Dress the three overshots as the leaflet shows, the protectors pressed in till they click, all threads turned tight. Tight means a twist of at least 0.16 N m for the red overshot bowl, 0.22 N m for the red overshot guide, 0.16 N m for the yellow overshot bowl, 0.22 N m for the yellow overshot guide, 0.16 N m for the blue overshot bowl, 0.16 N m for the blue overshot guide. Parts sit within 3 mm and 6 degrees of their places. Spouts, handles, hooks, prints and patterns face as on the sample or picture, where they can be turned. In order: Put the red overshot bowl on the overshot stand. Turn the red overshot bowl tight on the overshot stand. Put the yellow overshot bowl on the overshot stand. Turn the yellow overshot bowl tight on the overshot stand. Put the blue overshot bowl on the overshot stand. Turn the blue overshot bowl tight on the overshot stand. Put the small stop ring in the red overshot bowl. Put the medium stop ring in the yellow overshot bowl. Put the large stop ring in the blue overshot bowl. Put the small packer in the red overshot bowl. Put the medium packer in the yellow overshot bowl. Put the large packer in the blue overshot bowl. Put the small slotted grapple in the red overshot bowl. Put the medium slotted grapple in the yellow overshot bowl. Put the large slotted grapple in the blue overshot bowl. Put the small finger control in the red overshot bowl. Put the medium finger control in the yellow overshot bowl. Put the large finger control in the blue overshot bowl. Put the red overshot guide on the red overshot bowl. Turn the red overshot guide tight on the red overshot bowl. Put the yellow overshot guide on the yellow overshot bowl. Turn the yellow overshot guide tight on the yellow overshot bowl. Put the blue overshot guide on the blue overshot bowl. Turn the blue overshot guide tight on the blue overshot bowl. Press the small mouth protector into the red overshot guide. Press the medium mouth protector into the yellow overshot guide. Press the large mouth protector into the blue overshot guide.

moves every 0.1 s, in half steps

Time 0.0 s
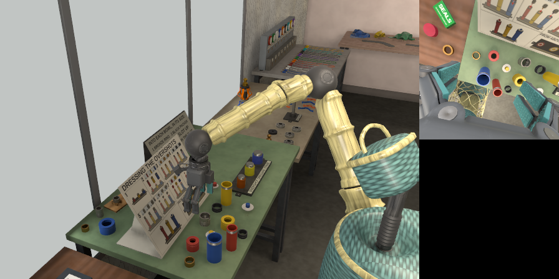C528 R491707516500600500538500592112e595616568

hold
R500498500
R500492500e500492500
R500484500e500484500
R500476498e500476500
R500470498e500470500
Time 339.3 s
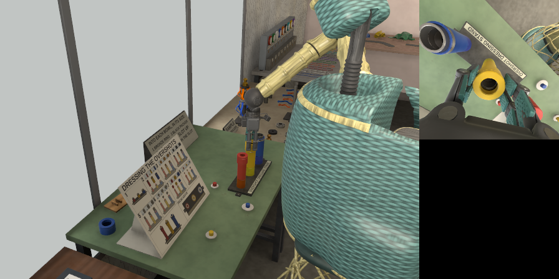C528 R548721646500600500492500400054e644592665

R500500500502594500500e500502502
R500500500502600500500
R500500500500602500500e496498499
R500500500502602500500e496498499
R500500500502602500500
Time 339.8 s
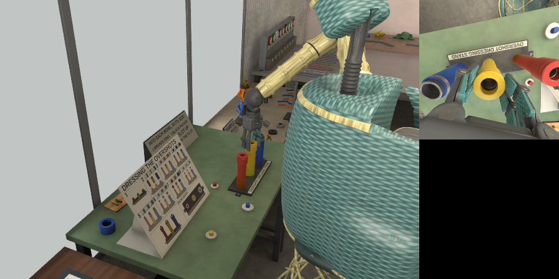C528 R548721646500600500416500445054e644592665

R500500500500602500500e494498499
R500500500500600500500e498500500
R500500500500600500500e498500500
R500500500500602500500e500502500
R500500500500600500500
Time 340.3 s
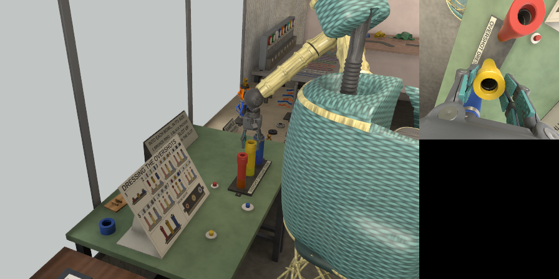C528 R548721646500600500407500536054e643591665

R500500500500600500500e498498498
R500500500500602500500e500498500
R500500500500602500500e498500500
R500500500500600500500
R500500500500602500500e500500500
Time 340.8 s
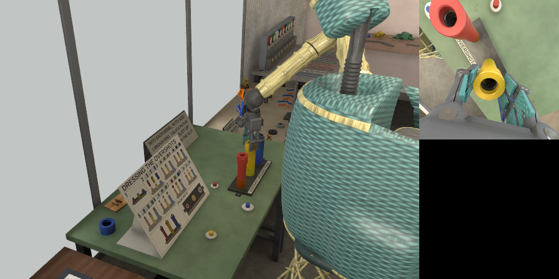C528 R548721646500600500474500597054e642590665

R500500500500602500500
R500500500500600500500e500498500
R500500500500600500500e500500500
R500500498500602500500
R500500498500602500500e500498500
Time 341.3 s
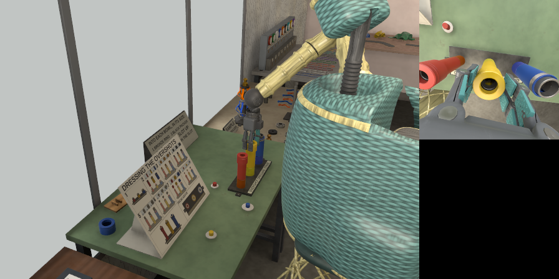C528 R548721646500600500563500578054e642590664

R500500498500602500500
R500500498500602500500e500498500
R500500498500600500500
R500500498500600500500e500500500
R500500498500602500500
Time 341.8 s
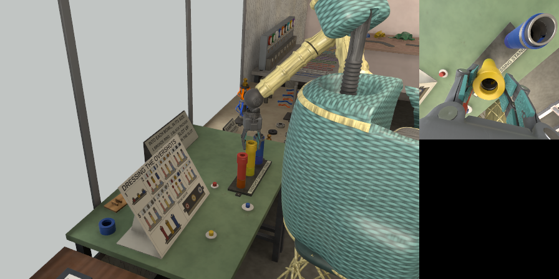C528 R548721646500600500600500494054e641589664

R500500498500600500500e500500500
R500500498500600500500
R500500498500586500500e500500500
R500500498500548500500
hold
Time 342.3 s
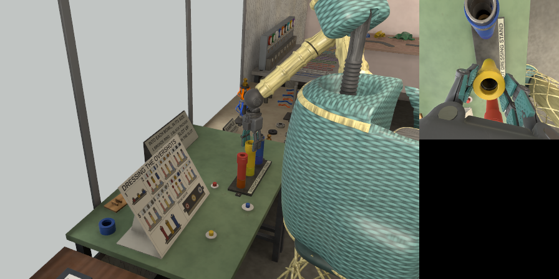C528 R548721646500600500567500426054e641589664

hold
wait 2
R500500498500500500510
R500500498500500500509
hold
hold
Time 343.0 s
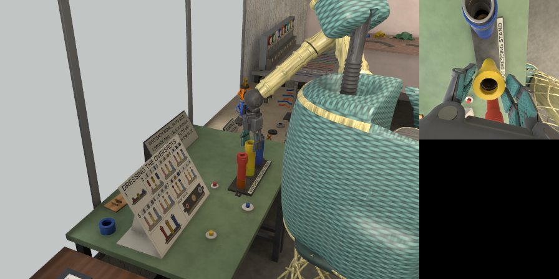C528 R548721646500600500567500426063e641589664

R500498500500484500500
R500498500500446500500e500502500
R498498498500412500500e502504502
R500500498500400500500
R500500500500400500500e504502501
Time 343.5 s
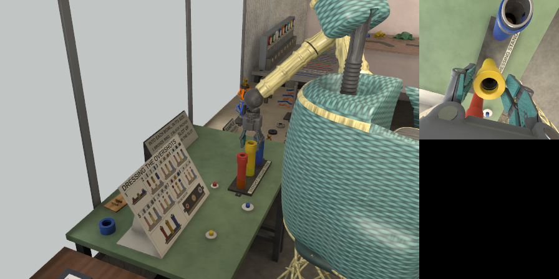C528 R548721646500600500596500472063e641589664

R500498500500400500500e504504501
R500498498500400500500e504504501
R500500498500398500500
R500500498502398500500e500502500
R498498500502400500500
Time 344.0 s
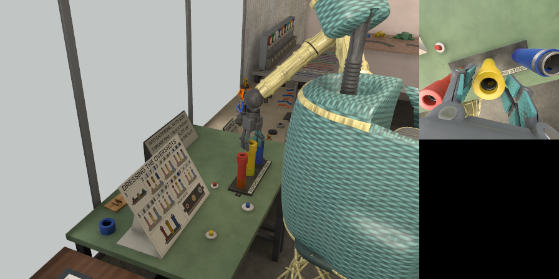C528 R548721646500600500579500562063e642590664

R500500500500400500500e504504501
R500500498500398500500e504506501
R500500498500398500500e504506501
R500498498500400500500
R500498498500400500500e500502500
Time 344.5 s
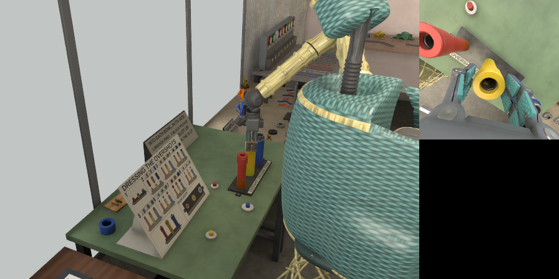C528 R548721646500600500497500600063e642590665

R500498498500398500500e500504500
R500500500500400498500e502504502
R500500500500400500500
R498500500500398500500e502504502
R498498498500398500500
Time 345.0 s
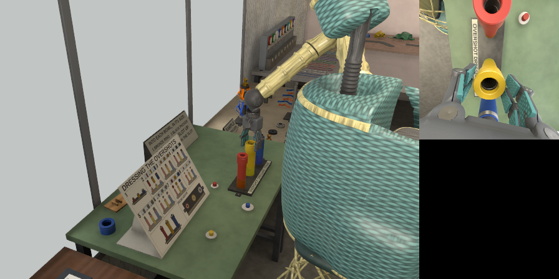C528 R548721646500600500417500556063e643591665

R500498498500400500500e500502500
R500498498500398500500e502500500
R500500498500398500500e502504502
R500500500500400500500
R500500500500400500500e502502500
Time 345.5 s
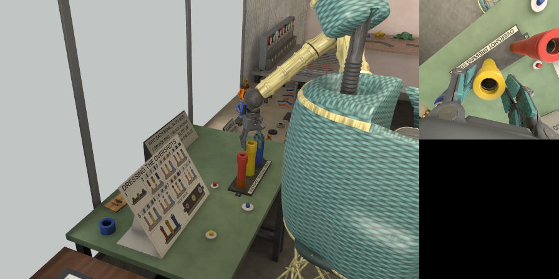C528 R548721646500600500406500466063e643591665

R500498498500400500500
R500498498500398500500e504504501
R500498498500398500500
R500500500500398500500e504504501
R500500500500404500500
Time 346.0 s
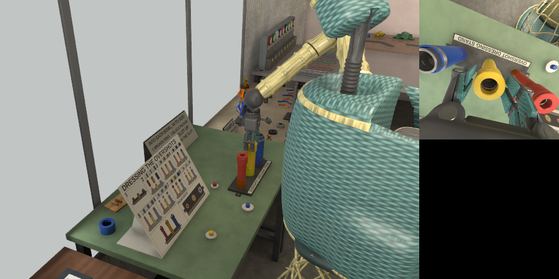C528 R548721646500600500473500404063e643592665

R500500498500438500500
R500498498500476500500
hold
R500498498500500500482
hold
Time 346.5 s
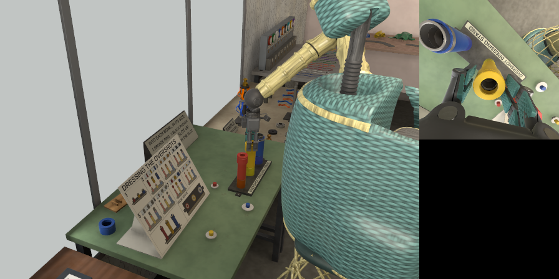C528 R548721646500600500501500400057e643592665

hold
R498500500
R498500500500506500500e502506502
R498500500502538500500e502504502
R500500500500576500500
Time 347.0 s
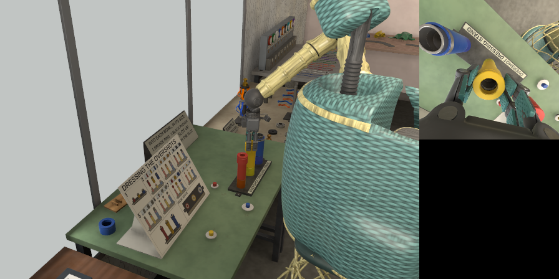C528 R548721646500600500490500401054e643592665

R500500500500598500500e496498499
R498500500502602500500e498500500
R498500500502602500500
R498500500502602500500e496498501
R500500500502602500500
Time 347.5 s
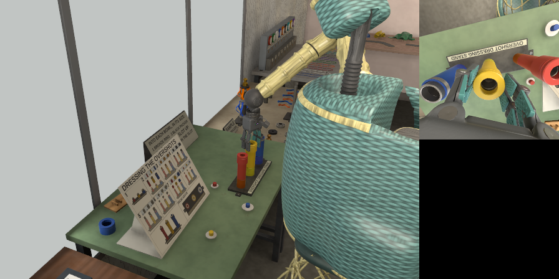C528 R548721646500600500414500448054e643592665

R500500500502602500500e498498500
R500500500502602500500
R500500500500602500500e496498499
R500500500500600500500
R500500500500600500500e498500500
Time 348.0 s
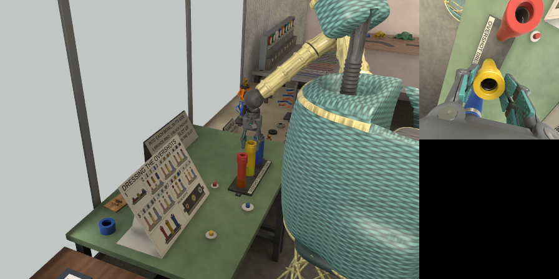C528 R548721646500600500408500539054e642591665

R500500500500602500500
R500500500500602500500e500500500
R500500500500602500500e500502500
R500500500500600500500e500502500
R502500500500600500500
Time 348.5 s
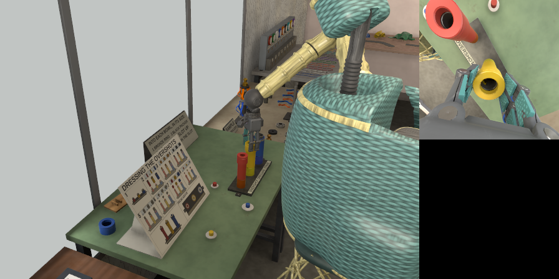C528 R548721646500600500478500597054e642591665

R502500500500602500500e498498498
R502500500500602500500e496500499
R502500500500602500500e500502500
R502500500500602500500e496500499
R500500498500600500500e498500500
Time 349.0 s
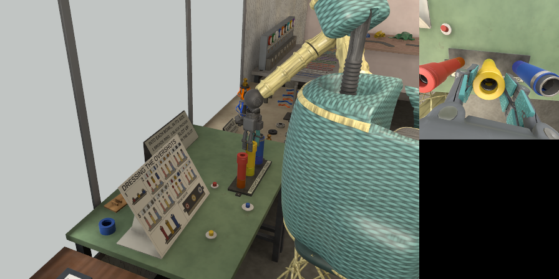C528 R548722646500600500566500575054e642590665

R500500498500600500500
R500500498500602500500e498500500
R500500498500602500500
R500500498500602500500e500500500
R500500498500602500500
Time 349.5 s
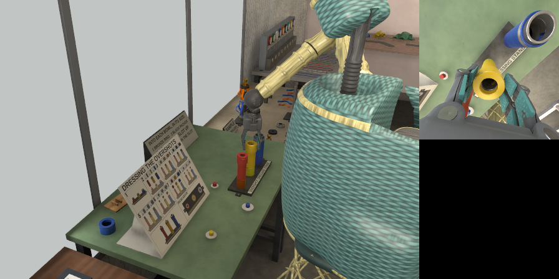C528 R548722646500600500600500490054e641590665

R500500498500600500500e500500500
R500500498500600500500
R500500498500578500500e500500500
R500500498500538500500
R500500498500510500500
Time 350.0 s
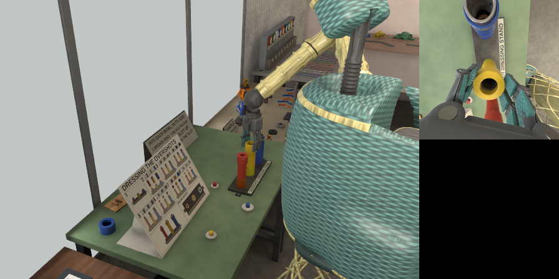C528 R548722646500600500568500426054e641590664

hold
hold
R500500498500500500510
R500500498500500500509
hold
hold
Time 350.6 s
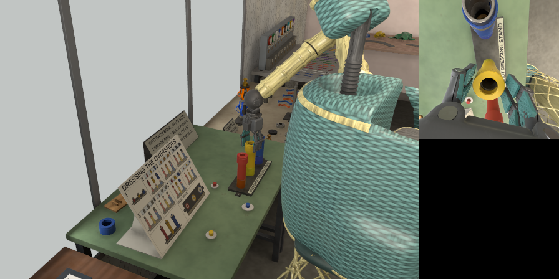C528 R548722646500600500567500426063e641590664

R498498500500480500500
R498498500500442500500e502502502
R500500498500416500500
R500500498500408500500e502504502
R500500500500408500500
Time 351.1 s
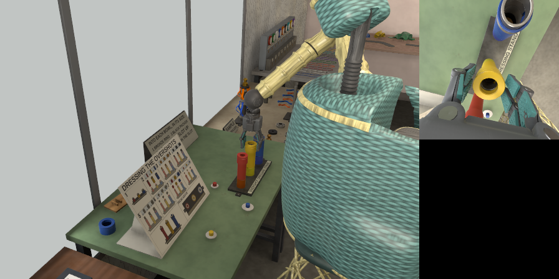C528 R548722646500600500596500471063e641590665

R500498500500408500500e504502499
R500498498500408500500e502504500
R500500498500406500500
R500500498500408500500e500502500
R500498498500408500500e500504500
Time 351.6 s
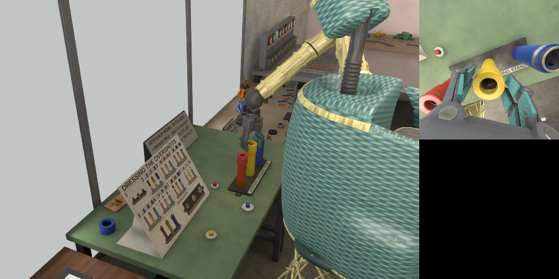C528 R548722646500600500584500554063e642590665

R500498500500408500500e504506501
R500498500500406500500
R500500498500428500500e498502500
R498500498502464500500
hold
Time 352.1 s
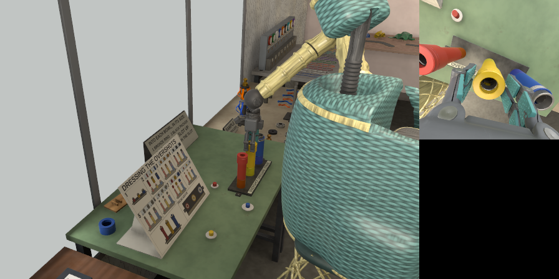C528 R548722646500600500531500595063e642591665

R500498498500500500500
R500498498500502500482
hold
hold
R500500500500500500500
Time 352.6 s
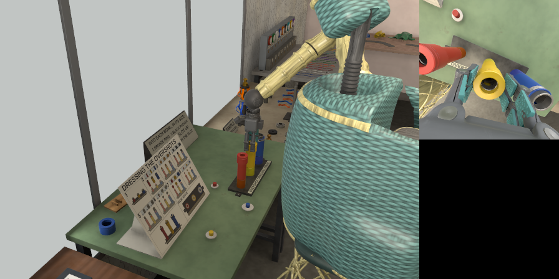C528 R548722646500600500532500595055e642591665

R500500500500522500500
R500500500500562500500e500502500
R500500500500592500500
R500500500500600500500e500502500
R500500500500600500500
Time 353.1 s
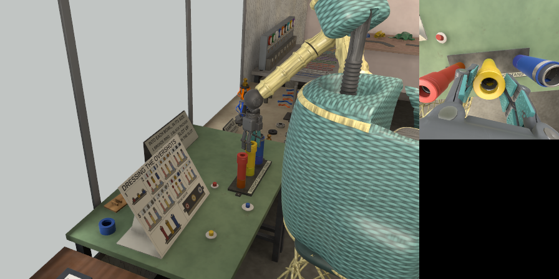C528 R548722646500600500579500562055e641590665

R500500500500600500500e500500500
R500500500500600500500
R500500500500600502500e502500500
R500500500500592502500
R500500500500556502500e506506501
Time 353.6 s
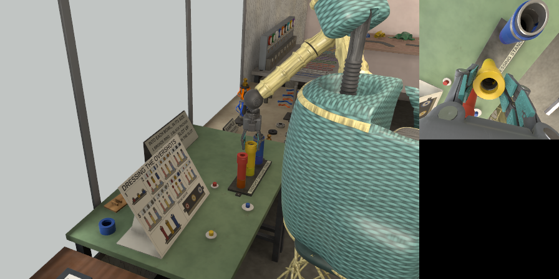C528 R548722646500600500597500477055e641590665

R500500500500522500500
hold
hold
R500500500500504500511
hold
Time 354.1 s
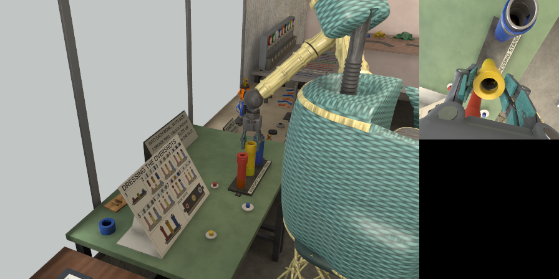C528 R548722646500600500595500469061e641590665

hold
hold
R500496498
R500480498
R495458497500500500515
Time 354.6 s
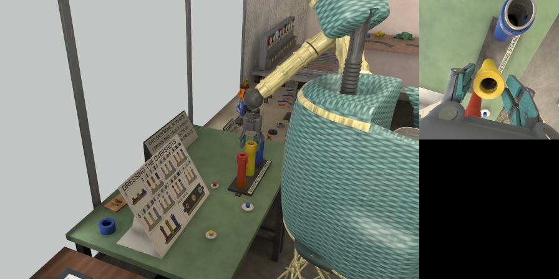C528 R548720646500600500595500467066e642590664

R482434491500496500500e512472488
R464422482502488500500e496468489
R436434472500476500500
R414454463500464500500
R403468461500452500500e399468495
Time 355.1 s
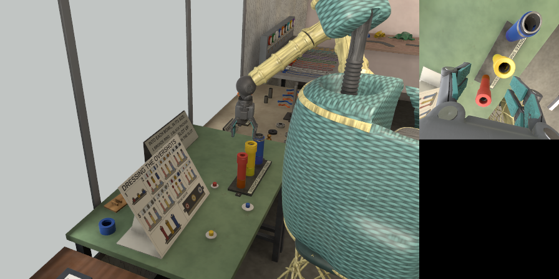C528 R536704641500600500599500484081e634580662

R401468460500444500500e403478494
R405468459500440500500e407486493
R407468459500440500500e411490491
R404470457498440500500e415492490
R404470457498440500500e416496487
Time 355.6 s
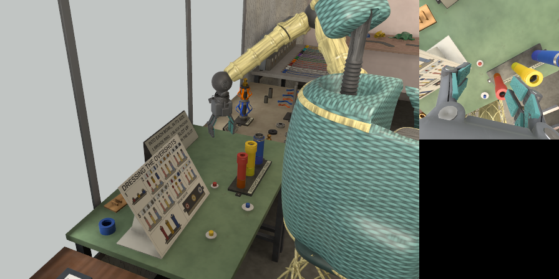C528 R510696630501600500593499538081e608576659

R406468457500440502500e420498487
R406468457500440502500e422500484
R406468457498440502500e421504482
R406470455500440500500e423506480
R407472452500442500500e421510478
